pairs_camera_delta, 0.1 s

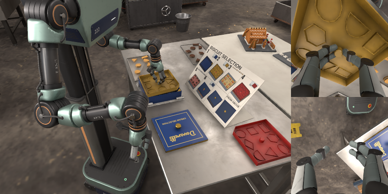R -20 205 741, 3 76 65, 36 -62 70, 50, tips 0 -34 145, 12 33 146, -12 33 146. L 81 -100 1250, 13 77 62, -72 -36 60, 12, tips 0 15 145, 12 -13 146, -12 -15 146. Base. Camera 822, -4 -76 -65

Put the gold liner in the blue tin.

R: position x=+0 y=+0 z=+0 grip=-1 thumb thumb_x=+0 thumb_y=+0 thumb_z=+0 index index_x=+0 index_y=+0 index_z=+0 middle middle_x=+0 middle_y=+0 middle_z=+0 | L: position x=-3 y=+2 z=+2 rotation rx=+0.2 ry=-0.3 rz=+0.4 grip=-12 thumb thumb_x=+0 thumb_y=-6 thumb_z=-2 index index_x=+0 index_y=+3 index_z=-1 middle middle_x=+0 middle_y=+8 middle_z=-3 | base forward=+0 left=+0 turn_left=+0.0
